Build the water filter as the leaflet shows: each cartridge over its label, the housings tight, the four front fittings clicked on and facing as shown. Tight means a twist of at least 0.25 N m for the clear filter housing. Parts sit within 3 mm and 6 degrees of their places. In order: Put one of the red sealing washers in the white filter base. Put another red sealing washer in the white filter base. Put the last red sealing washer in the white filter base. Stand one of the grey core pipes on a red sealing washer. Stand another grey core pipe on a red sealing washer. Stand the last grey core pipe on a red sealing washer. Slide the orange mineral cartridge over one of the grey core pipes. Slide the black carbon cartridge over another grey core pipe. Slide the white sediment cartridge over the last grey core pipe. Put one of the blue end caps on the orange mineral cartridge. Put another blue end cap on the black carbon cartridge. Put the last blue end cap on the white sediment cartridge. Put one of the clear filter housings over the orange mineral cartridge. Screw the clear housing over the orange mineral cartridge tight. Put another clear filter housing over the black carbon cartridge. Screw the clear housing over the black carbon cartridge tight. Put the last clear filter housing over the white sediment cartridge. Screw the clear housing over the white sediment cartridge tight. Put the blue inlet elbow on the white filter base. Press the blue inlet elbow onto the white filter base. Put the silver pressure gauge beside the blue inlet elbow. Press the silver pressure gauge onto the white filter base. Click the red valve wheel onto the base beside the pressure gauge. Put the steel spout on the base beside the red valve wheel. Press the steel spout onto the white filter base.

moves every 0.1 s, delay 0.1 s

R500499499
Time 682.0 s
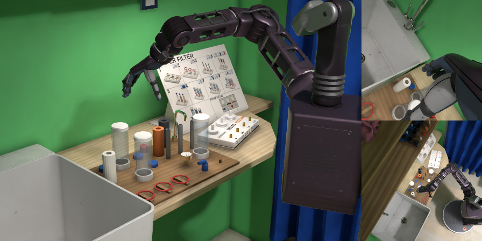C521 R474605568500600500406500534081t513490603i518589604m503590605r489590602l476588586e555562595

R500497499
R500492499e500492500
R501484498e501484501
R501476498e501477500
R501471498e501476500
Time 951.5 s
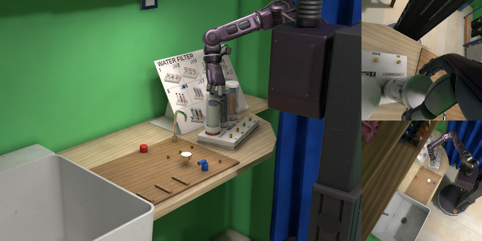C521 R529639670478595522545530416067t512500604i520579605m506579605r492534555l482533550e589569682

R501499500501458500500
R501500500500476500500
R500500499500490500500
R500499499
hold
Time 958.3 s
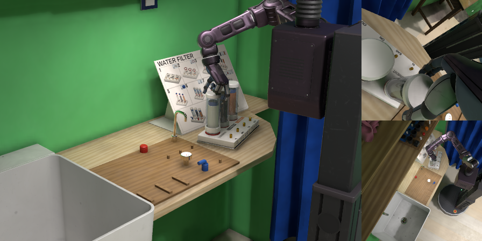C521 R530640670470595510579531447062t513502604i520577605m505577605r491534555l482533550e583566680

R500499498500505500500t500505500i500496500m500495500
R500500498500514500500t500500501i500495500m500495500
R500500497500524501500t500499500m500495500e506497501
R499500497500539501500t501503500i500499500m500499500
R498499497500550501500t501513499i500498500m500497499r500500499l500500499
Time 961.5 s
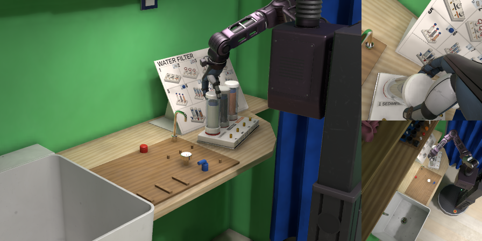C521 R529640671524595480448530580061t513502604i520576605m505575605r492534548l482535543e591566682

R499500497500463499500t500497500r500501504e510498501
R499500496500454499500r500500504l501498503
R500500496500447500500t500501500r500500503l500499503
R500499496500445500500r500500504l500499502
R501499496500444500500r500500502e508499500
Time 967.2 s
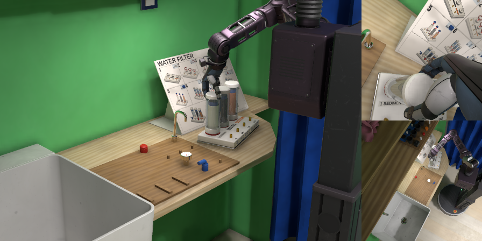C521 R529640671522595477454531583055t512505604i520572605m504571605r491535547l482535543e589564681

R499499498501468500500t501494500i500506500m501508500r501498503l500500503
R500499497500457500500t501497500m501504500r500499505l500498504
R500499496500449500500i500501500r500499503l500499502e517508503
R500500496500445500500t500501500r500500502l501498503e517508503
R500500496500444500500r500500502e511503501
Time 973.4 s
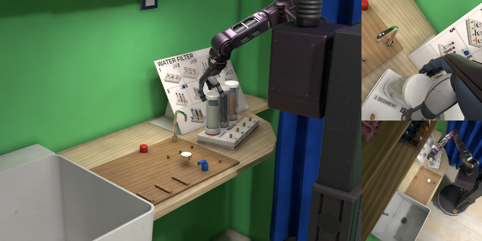C521 R529641671531595491419531550067t513499605i520579606m505579606r491534551l482534545e593565682

R501500496500438500500
R501500496500438500500r500500502l500500501
R501500496500438500500l500500501
R502499497500437500500r500500502
R502499498500437500500l501500501
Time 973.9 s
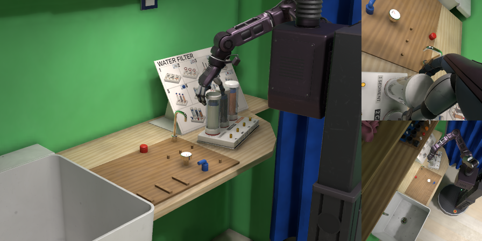C521 R529641670523595523417531455067t513500605i520579606m506579606r491534553l482533548e598568683

R503500498500436500500r500500502l501500501
R503500498500436500500
R503500498500437500500l500500501e485503499
R503499499500438500500
R502499500501437500500e478491496
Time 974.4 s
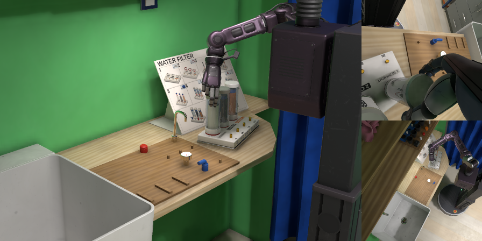C521 R529641670491595531500531405067t513500605i520579606m506579606r491534555l482533550e593572683

R502500501501437500500e476483494
R502499502500437500500e474478492
R501499501500439499500e478481492
R501500501500448499500
R500499501500459500500e490494496
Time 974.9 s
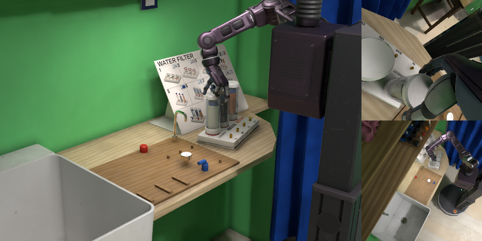C521 R529641670469595508583531454067t513500605i520579606m506579606r491534555l482533550e582565680

R500499500500476500500
R500499499
hold
hold
Rt500504500i500496500m500495500
R500500498500501500500
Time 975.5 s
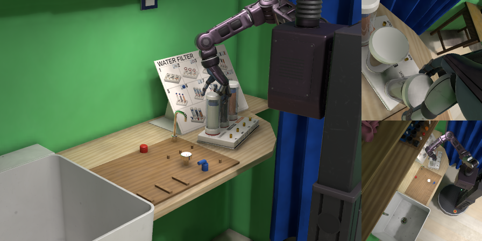C521 R529641670468595498593531479065t513500605i520578606m506578606r491534555l482533550e579563679

R501500498500502500500t500504500
R500500498500505501500t500504500i500496500m500495500
R500500498500514501500t500504500i500496500m500495500
R500500498500525500500t500499500m500495500
R500500497500539500500t501500500i500501500m500499500e507499502
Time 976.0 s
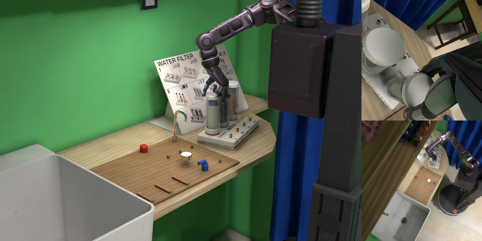C521 R529641670468595502589531467055t512505605i520573606m506572606r491534555l482533550e580564679

R500500497500550500500t502508500i500498500m500497499l500500499
R499499497500556500500t502517500i500494500m499494499r500500497l500500498
R498500496500557500500t501520498i499491499m499491498l501500498
R498500496500557500500i499492500l501501498e523510506
R498499497500558500500t502519498i499491499m500490498r500500498l501501498
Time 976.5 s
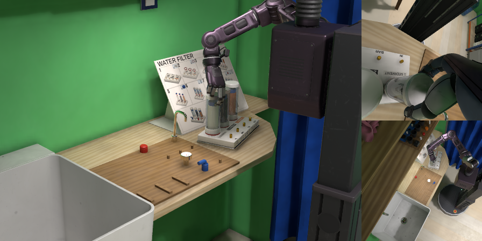C521 R529641670482595526532531411052t512506605i520572605m505571605r491534553l482533548e585564681

R498499498500558501500r500500498
R497499498500557501500r500500498l500500498e521503503
R498499498500557501500r500500498l500500498
R498499499500557500500e514501501
R498499499500558500500i499491500r500501498l500500498
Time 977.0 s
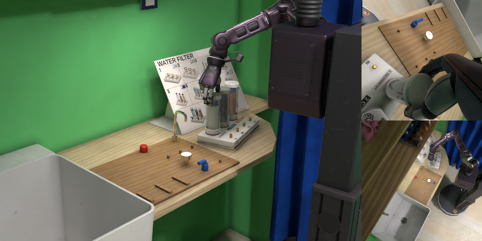C521 R529641670511595529443530424052t512507604i520572605m505571605r492534550l482534545e595567683

R498499500500558500500e509503501
R498499501500558500500
R499499501500558500500r500501498l500501499
R499499501501558500500
R499500501500557500500
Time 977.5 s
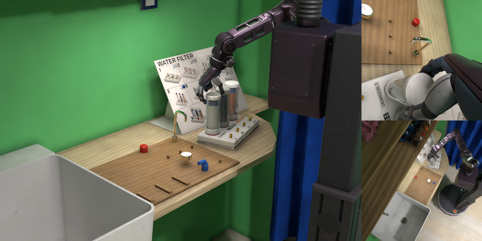C521 R529641670530595507405530505052t512507604i520572605m505571605r492535548l482534543e598567683

R500499501500551500500
R500499501500540500500
R500499500501524499500
hold
hold
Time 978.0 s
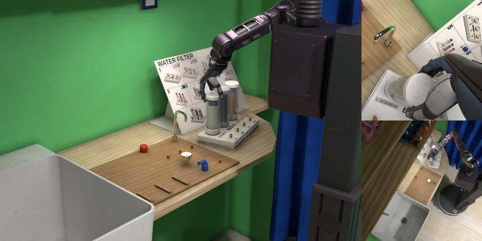C521 R529641670527595487428530563052t509507604i520572605m506571605r492536547l482535543e594569683

Rt507518499r500501500
hold
R500499499500505500500e497495499
R500499500500512500500e495497499
R500499500500517499500
R500500500500520499500t509518498
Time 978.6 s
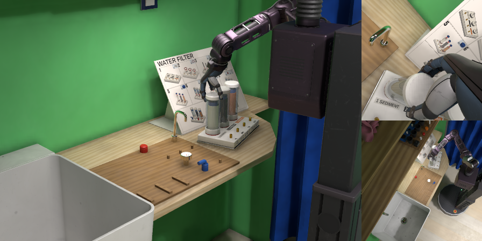C521 R529641671526595484434529569052t509507604i521571605m506571605r492536547l482535543e593567682

R500500499500516499500
R500500499500509499500t512519498
hold
Rt514519498i497491499m498490499
hold
Rt512514499i497494499m499492499
R499499498t504505500i499498500m500497500
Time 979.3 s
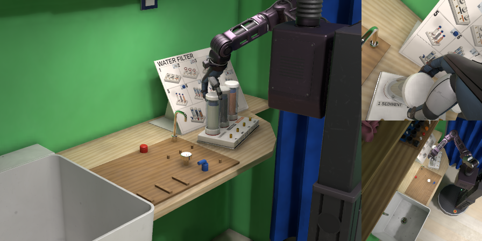C521 R529641671523595480446529579051t508507604i521571605m506571605r492536547l482535543e592568682

Rt500499500i500501500m501501500
Rt500497500i501503500m500503500
Rt501495500i501505500m500505500
Rt504494500i500507500m499507500r500498502l500500501
Rt505495500i499505500r500499502l501498504
Rt504498500m499503500r500498505l500499503
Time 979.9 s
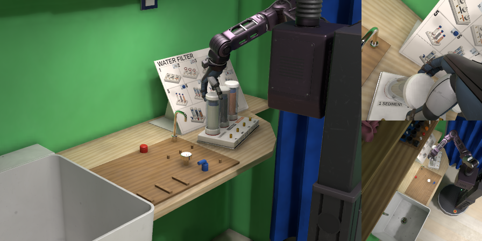C521 R529641670523595480447530579062t508502604i521576605m506576605r492536548l482535543e591568682

Ri499500500r500499503
R500499499l501499503
R500497499t501500500r500500502
R500486499
R499473498l500500502e504484498
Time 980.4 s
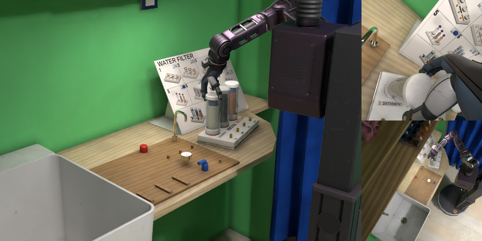C521 R529641670524595480447530579067t512500604i520579605m505579605r492534552l482533548e591568682

R493463493501496502500r500500502e500473495
R485461487502492504500e494471493
R476474481504488506500
R471492477504485507500r500500501
R473504473504483507500
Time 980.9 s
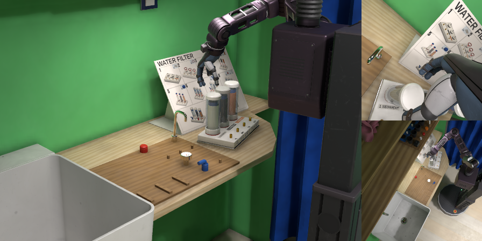C521 R522626666520597486437524574067t512500604i520579605m505579605r492534555l482533550e587558680

R478506471504482508500
R488506467504482509500
R496506464504483509500
R504506461503483509500e496505500
R509506462502484508500
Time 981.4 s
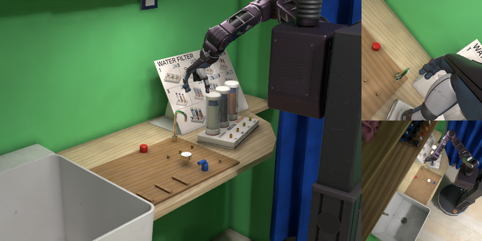C521 R514629651509600497415509552067t512500604i520579605m505579605r492534555l482533550e581560679

R510505467501487507500
R508504475501490505500
R504502486501494503500
hold
hold
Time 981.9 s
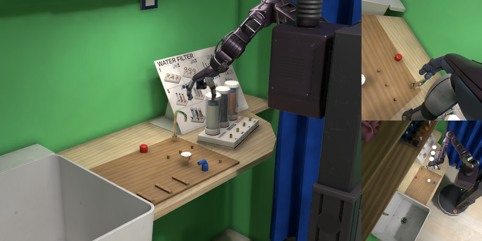C521 R517631639500600500407500536067t512500604i520579605m505579605r492534555l482533550e580563679

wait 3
R500500499
hold
hold
B496497500
B487489500
B476480500
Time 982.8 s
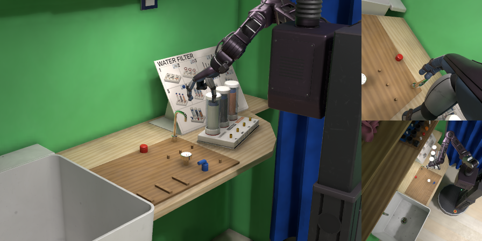C521 R518632639500600500407500536067t512500604i520579605m505579605r492534555l482533550e581563679

B471476501
R505498500 B476480501
B487490500
R494502499
hold
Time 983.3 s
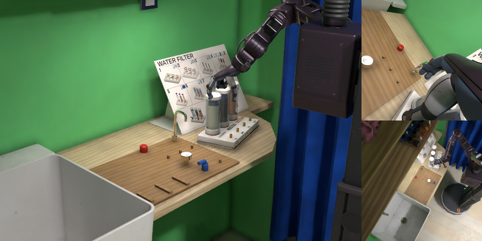C521 R534631640499600500407499536067t512500604i520579605m505579605r492534555l482533550e595563680

hold
hold
hold
hold
hold
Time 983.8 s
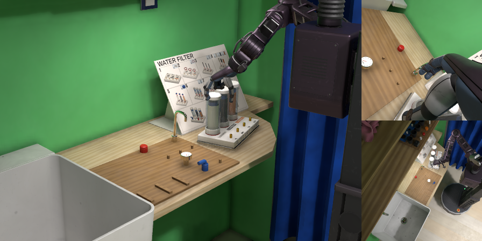C521 R532631640500600500407500536067t512500604i520579605m505579605r492534555l482533550e595563680

hold
hold
hold
R497509489500499501500t500514500i500487500m500488500
R492520478
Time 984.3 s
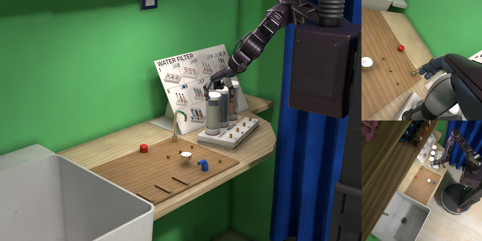C521 R532631639500600500407500536066t512500604i520578605m505579605r492534555l482533550e595563680

R488532467501498502500t500513500i500488500m500488500
R486537462502498503500t500503500i500499500m500499500
R485540458501497503500t501508500i500497500m500496500r500500499l500500499
R485540458501497503500t500501500i500499500m500499500r500499500l500501500e458538474
R486540458501497503500t501507499i499494499m500495499r500500499l500500499e462539470
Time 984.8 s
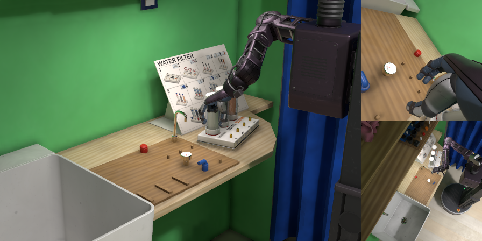C521 R525648623496600501405496532038t513516604i520566605m505567605r492534555l482533550e577578673

R487539460501497503500t500501500i500498500m500499500r500500501l500500501e468538469
R490535469500498503500t500508499i500496500m500496500r500500499l500500499e479534474
R494529480t499497501i500501501m500499501r500500501l500500501
R497517491500499501500i500501500
R499506497
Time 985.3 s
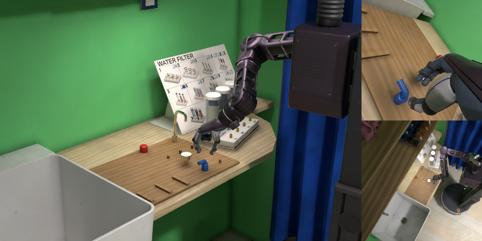C521 R520666608492600502405492529032t512518604i520562606m505563605r492534555l482533550e563596660

hold
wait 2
R500508499
R499516499
R499520499501499500500
R499518499
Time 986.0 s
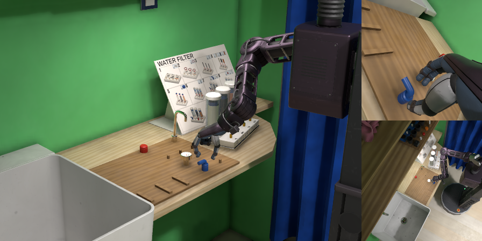C521 R520669608492600502404492528035t512516605i520563605m505563606r492534556l482533550e563598659

R500516499
R500514499
R501509499
hold
R500500499
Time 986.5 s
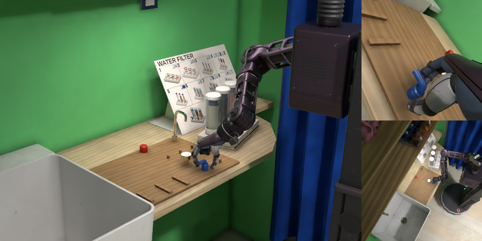C521 R520677608492600503404491527035t512516605i520563605m505563606r492534556l482533550e564604658

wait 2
Rt501506500i500495500m500494500
hold
Rt500506500m500494500
Rt500505500i500495500m500494500
Rt500505500m500494500
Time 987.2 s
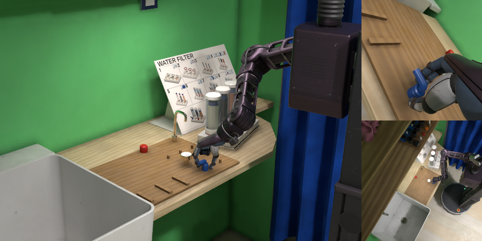C521 R520677608492600503404491527024t513521605i520558605m505557606r492534556l482533550e564604658

Rt500505500i500496500m500494500
Rt500501499i500495500m500499499
hold
Rt500500499i500495500
Rt500506499i500500499m500497499
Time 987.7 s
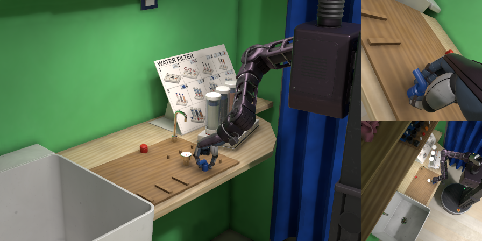C521 R520677608492600503404491527018t513523605i520553605m505554605r492534556l482533550e564604658

Rt501511498i499498499m500494499r500500498l500500498
Rt501510498i499499499m500495499l501500498
R500494499t501509498i499497499r500500497
R500483500i499496499m500494498l501500498
R504476507500499500500t500509498r500500498
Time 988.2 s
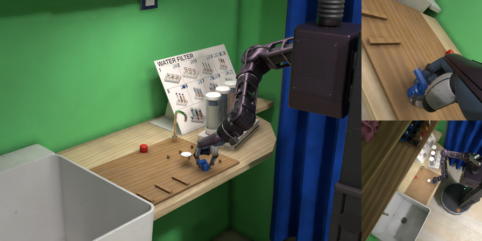C521 R520675608492600503404491527015t513525604i520553605m505553606r492534553l483533548e564602658

R509477518500497500500r500500498l500500498
R516483531500495500500r500500498l500500498
R522490542500493500500t500510498i500496499r500500498e538477535
R525493548500492500500t500510497m500494497r500500498l500500498e551480537
R526494551500492500500t500511497r500500498e565487536
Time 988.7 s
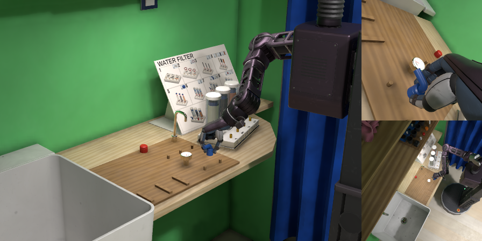C521 R525667619491600502403491522015t513525605i520553605m505553606r492534551l482533546e574594669

R526494550500492500500t501512496i499495498m500493497r500501498l500501498e571491530
R526494550500492500500e573491523
R525494550500492500500e566486515
R524495549500493500500r499501499l500501499e561485509
R521497542500494500500e547489503
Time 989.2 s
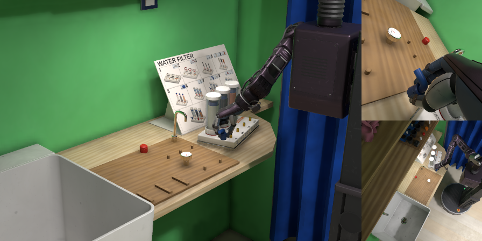C521 R538664644491600501401491508015t513525604i520552605m506553605r492534548l482534544e607588683

R516502530500495500500e533496500
R509504518e518500499
R504503507r500501499
hold
R500500499
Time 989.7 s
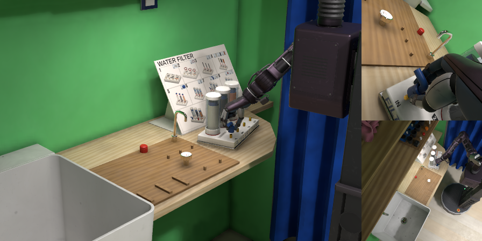C521 R545665658491600500400491501015t513525604i520553605m506553605r491536547l482535543e622585683

hold
hold
R499501499502500499500
R499502499503500498500
R499503498504500498500
R499503499504500498500
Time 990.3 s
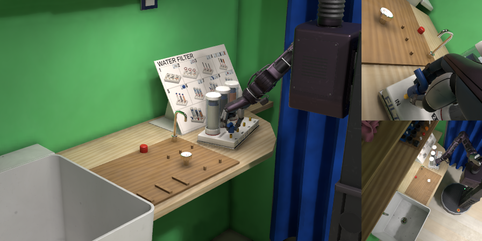C521 R545665659492600502400492501015t513525604i520553605m506553605r491536547l482535543e621586683

R499506499i499496499m499492497
R500509499501500499500
R500510498
R500509499
R500506499
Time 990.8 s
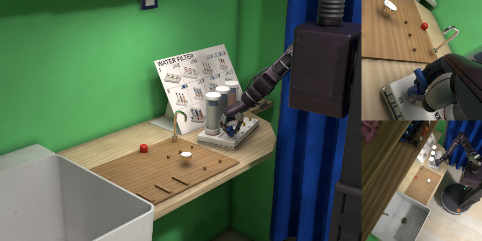C521 R545669658494600506400494500014t513526604i520553605m505552605r491536547l482535543e619588683

hold
hold
Rt500509498i500496499m500494498
Rt500503499i500499499m500498499
Rt500499500i500501500m500501500
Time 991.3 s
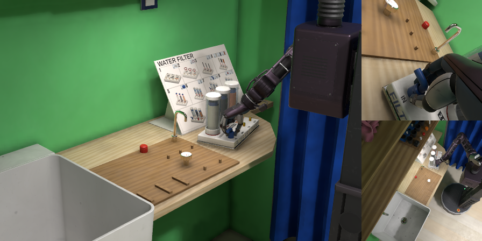C521 R545670658494600506400494500015t513525604i520553605m505552605r491536547l482535543e618589683

Rt500497500i500504500m500503500
Rt500495500i500505500m500505500
Rt500492500i500509501m500510500r500500503l500500502
Rt500494500i500506501m500508500r500499503l500499503
Rm500505500r500498506l501498505
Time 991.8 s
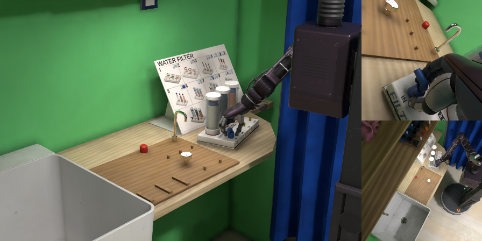C521 R545670658494600506400494500029t513519605i520560605m505560605r491536548l482535544e618589683

Rr500500503l500499503
Rr500500503l500500503
R500500498r500500502l500500502
R499498493500502500500
R499497488499505500500r500500502
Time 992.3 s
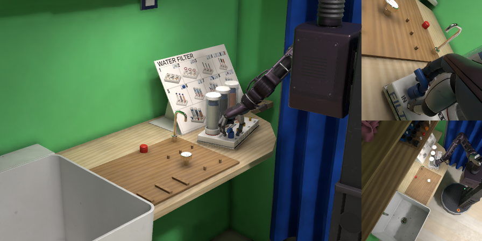C521 R545670658494600506400494501033t513516604i520562606m505563605r492534553l482533549e618589683

R498497488499510499500l500500501
R497499490498515498500r500500501
R497500491498517498500r500499501
R497500492498518499500
R497500492498518499500l501500500e487508498
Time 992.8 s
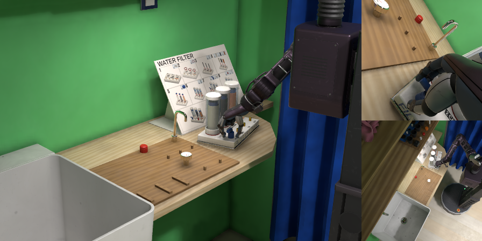C521 R544670653497600503402497522034t513516604i520562606m505563605r492534555l482533550e616593683

R497500492497517498500
R497499493498514498500
R498500495499511499500
R499500496500507500500
R500500498500503500500
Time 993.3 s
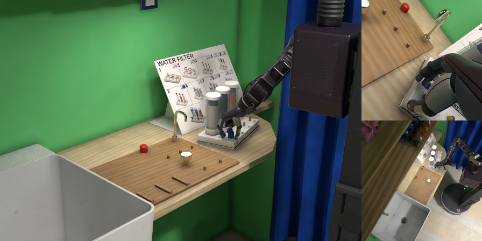C521 R543670650500600500411500545034t513516604i520562606m505563605r492534556l482533550e610596681

hold
hold
R500501499
R500503499
R500507500
R501510501
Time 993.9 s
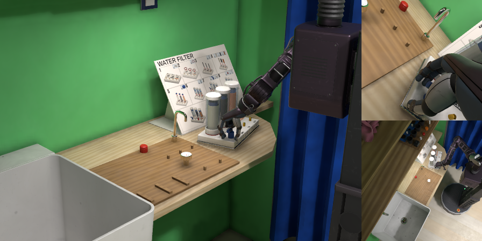C521 R543671650500600500412500547034t513516604i520562606m505563605r492534556l482533550e609597681

R502513502
R503516503
hold
Rr500500503
R504514501r500500505
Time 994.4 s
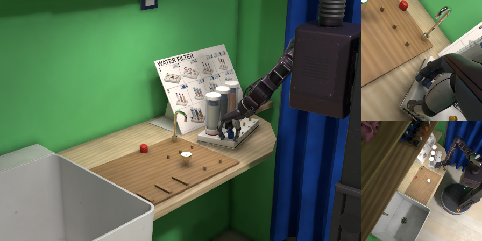C521 R542672651499600503411498546034t513516604i520562606m505563605r492534551l482533550e609598681

hold
hold
R503503499r500499507
R502495497497500499500
R501494499497496500500r500501506
R501495502499491501500r500502504
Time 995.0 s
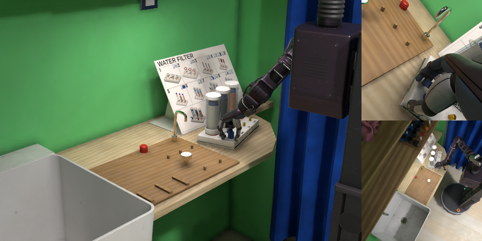C521 R543671651500600502411499546034t513516604i520562606m505563605r492533557l482533550e609598681

R502497504501486501500r500501500e512488504
R502498504502483502500r500500498e511488503
R502498506503482502500r500500496e513488503
R503499506503482502500r500500498e514489503
R503499506502483502500r500500498
